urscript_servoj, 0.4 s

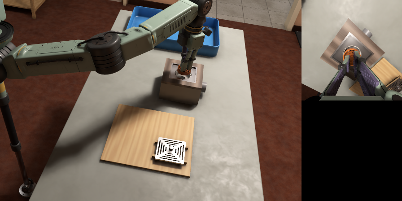R joints 6 107 -89 60 -76 99 15, 802 269 123, 0 0 -100, 64 -77 0, 9. Torso joints 577. Base. Camera 770 -752 834, -6 74 -67, 98 17 10
servoj([0.1066, 1.8668, -1.5503, 1.0454, -1.3228, 1.7364, 0.2630])
rq_move(236)
set_torso([0.577])
set_base([0.000, 0.000, 0.0000])

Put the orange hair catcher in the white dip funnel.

servoj([0.1208, 1.8347, -1.5662, 1.0848, -1.3384, 1.6984, 0.2804])
rq_move(241)
set_base([0.000, 0.000, -0.0001])
